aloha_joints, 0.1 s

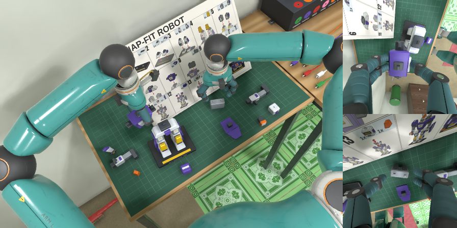R joints 121 65 -83 101 -79 86 -25, 526 -162 67, 0 -2 -100, -5 -100 2, 58, tips 0 -38 146, 12 37 147, -12 37 147. L joints 135 59 -73 100 -68 100 -91, 476 90 209, 2 0 -100, -96 -27 -2, 41, tips 0 30 145, 12 -29 146, -12 -29 146. Torso joints 352. Base. Camera 64 62 898, 48 -6 -88, -34 -93 -12
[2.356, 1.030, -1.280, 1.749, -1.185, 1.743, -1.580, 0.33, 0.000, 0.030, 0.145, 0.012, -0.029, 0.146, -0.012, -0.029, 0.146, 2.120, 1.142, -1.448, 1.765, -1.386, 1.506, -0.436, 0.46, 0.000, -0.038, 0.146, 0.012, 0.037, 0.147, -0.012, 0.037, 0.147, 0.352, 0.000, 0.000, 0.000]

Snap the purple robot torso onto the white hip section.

[2.392, 0.994, -1.228, 1.781, -1.137, 1.774, -1.647, 0.21, 0.000, 0.020, 0.142, 0.012, -0.021, 0.145, -0.012, -0.021, 0.145, 2.120, 1.142, -1.448, 1.765, -1.386, 1.505, -0.436, 0.46, 0.000, -0.038, 0.146, 0.012, 0.038, 0.147, -0.012, 0.037, 0.147, 0.352, 0.000, 0.000, 0.000]
